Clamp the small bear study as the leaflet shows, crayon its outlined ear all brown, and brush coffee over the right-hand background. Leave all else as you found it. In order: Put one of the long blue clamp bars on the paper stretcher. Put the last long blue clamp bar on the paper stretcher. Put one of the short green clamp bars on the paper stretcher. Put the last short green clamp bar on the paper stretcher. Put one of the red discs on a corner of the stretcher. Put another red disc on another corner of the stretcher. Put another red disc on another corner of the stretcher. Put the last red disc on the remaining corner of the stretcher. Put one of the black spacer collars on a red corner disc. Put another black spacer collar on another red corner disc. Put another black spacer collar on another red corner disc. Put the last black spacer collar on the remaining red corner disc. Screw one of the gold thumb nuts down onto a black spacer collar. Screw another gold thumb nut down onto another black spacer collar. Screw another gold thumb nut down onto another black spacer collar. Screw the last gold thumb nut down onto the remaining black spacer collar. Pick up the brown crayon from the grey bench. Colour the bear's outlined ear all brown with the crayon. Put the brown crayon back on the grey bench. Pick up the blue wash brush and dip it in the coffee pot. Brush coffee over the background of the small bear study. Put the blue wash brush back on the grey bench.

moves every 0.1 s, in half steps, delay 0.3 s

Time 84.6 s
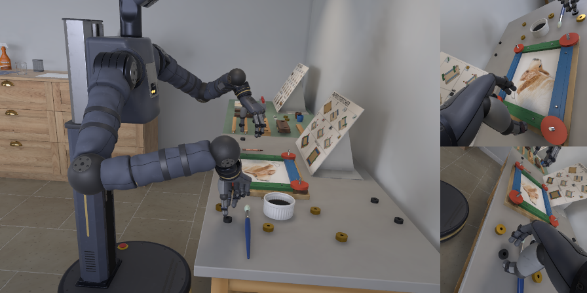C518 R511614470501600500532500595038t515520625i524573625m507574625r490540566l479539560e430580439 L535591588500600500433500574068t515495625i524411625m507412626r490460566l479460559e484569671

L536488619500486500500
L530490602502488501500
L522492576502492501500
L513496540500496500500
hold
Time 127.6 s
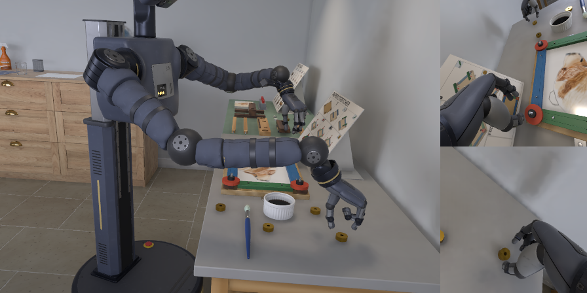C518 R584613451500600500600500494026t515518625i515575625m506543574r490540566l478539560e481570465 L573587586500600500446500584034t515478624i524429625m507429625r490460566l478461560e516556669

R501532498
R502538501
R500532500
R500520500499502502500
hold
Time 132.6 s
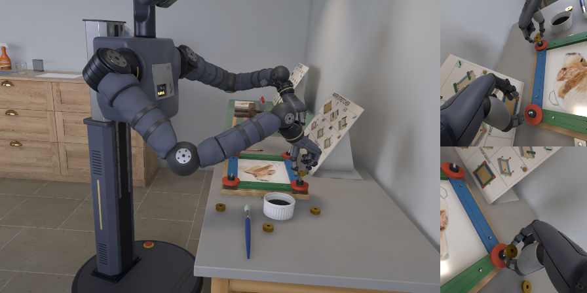C518 R570604516500600500590500544013t515528624i515568625m506545564r490543557l479541552e479583479 L573587586500600500446500584034t515478624i524429625m507429625r490460566l478461560e516556669

R500510500
hold
R500500500
hold
hold
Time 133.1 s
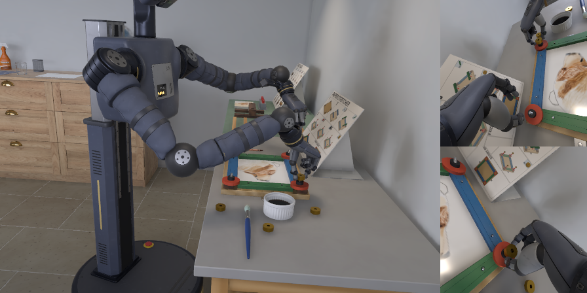C518 R570607516499600500590501544013t515528624i515568625m506545565r490543558l479541553e478584479 L573587586500600500446500584034t515478624i524429625m507429625r490460566l478461560e516556669

R495500497t500503499i500497499
R491500492t500499500i500499500
R491500488t500498500i500501500
R492500479500500500500t500496501i500501500 L499498497
R486500468t500495500i500500499e487494467
R481502465t500492500i500502499m500499502r500500502l500500502e484490453
R474502473m500499505l500500503e480496463
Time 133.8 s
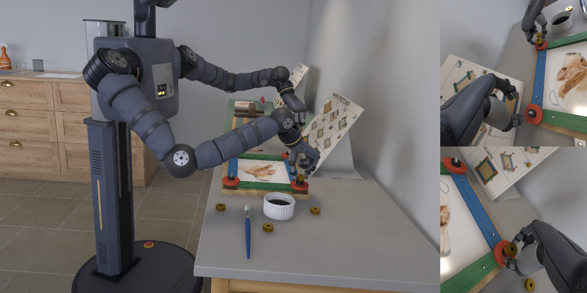C518 R569607515500600500590500544014t515528624i515572626m506545565r490543558l479541553e477585478 L574587586500600500446500584034t515478624i524429625m507429625r490460566l478461560e516556669

R469500489i501498500m500500506r500497504l500499503
R470500508m500500506r500498504l500500503
R474500520i502498500m500500504r500500503l500500502 L498500503
R480500534i503497500m500500503r500501503l500500502
R487500548i503498500m500500502r500500502
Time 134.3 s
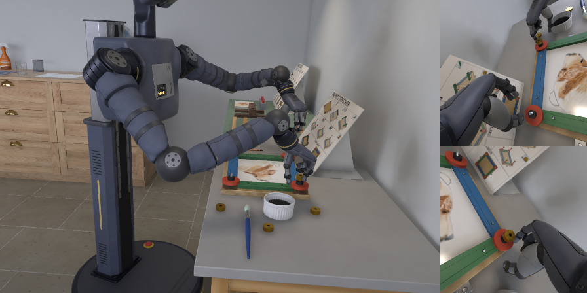C518 R564607508500600500590500544026t514519624i514578625m506544569r490542560l478541555e473584470 L574587586500600500446500584034t515478624i524429625m507429625r490460566l478461560e516556669

R504502544i502505501
R519504530i501508501r500499501l500499501
R529504510i500510501r500500501
R533502496i499510501r500500501
R528500480i499508501l501500501 L499500497
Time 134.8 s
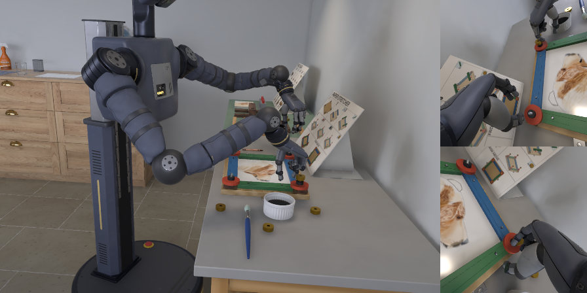C518 R560607515500600500590500544022t514519624i517569624m507544574r490541565l478540558e472586472 L573587586500600500446500584034t515478624i524429625m507429625r490460566l478461560e516556669

R521500468i499506501
R509500461i499502500
R496500463i498498500
R484500476i498496500
R477500488i498494500
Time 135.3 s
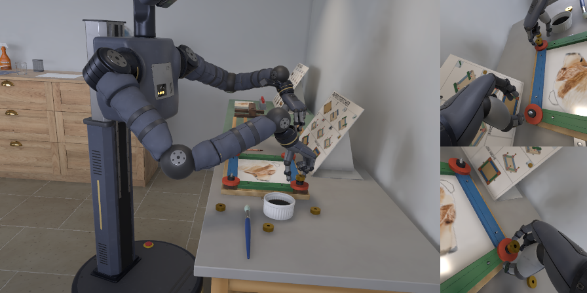C518 R567607514500600500590500544029t514519624i517583626m507544574r490540566l479539559e476583474 L573587586500600500446500584034t515478624i524429625m507429625r490460566l478461560e516556669

R473500502t501500500i500494500
R471500518i501492500
R476500532i502491499 L499498502
R484502546i502492499
R497502552i502498500
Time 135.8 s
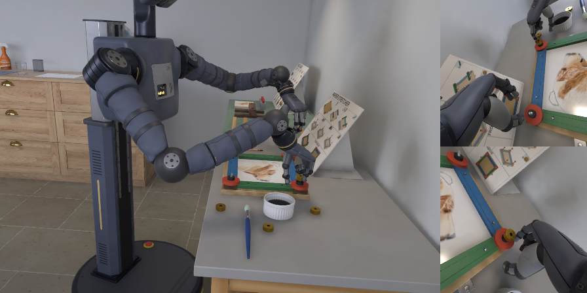C518 R563607508500600500590500543030t515519624i513583626m507544574r490540566l479539559e472585470 L573587586500600500446500584034t515478624i524429625m507429625r490460566l478461560e516556669

R514502539i501506501
R527504516i501508501
R532504501i500510501
R529502482i499510501
R526500469i498510501 L501500498
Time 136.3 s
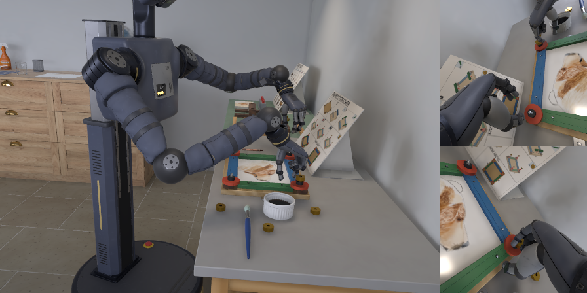C518 R561607516500600500590500544022t515519624i516568624m507544574r490540566l479539559e472586473 L573587587500600500446500584034t515478624i524429625m507429625r490460566l478461560e516556670

R515502460 L502502497
R500500461i498500500 L500500496
R487500471i498497500
R477500484i499495500
R473500502i500496500 L499500502
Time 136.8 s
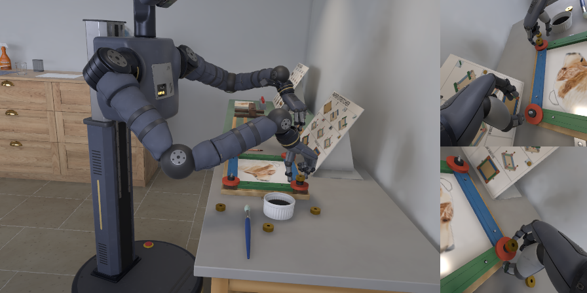C518 R567607513500600500590500544029t515519624i516582626m507544574r490540566l479539559e476583473 L574587586500600500446500584034t515478624i524429625m507429625r490460566l478461560e516556669

R473500514i501495500 L499500502
R475500530i502493500
R482500543
R495500551i502499500
R513502540
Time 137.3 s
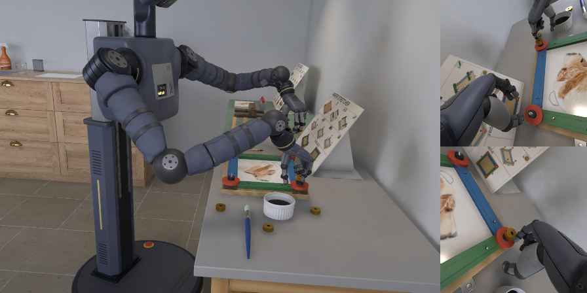C518 R562607508500600499590500543028t515518624i513581625m507544574r490540566l479539559e471585469 L574587586500600500446500584034t515478624i524429625m507429625r490460566l478461560e516556669

R526504523i501508501
R530504504i500510501
R532502486i499511501
R528500472i499510501 L501500498
R518500462
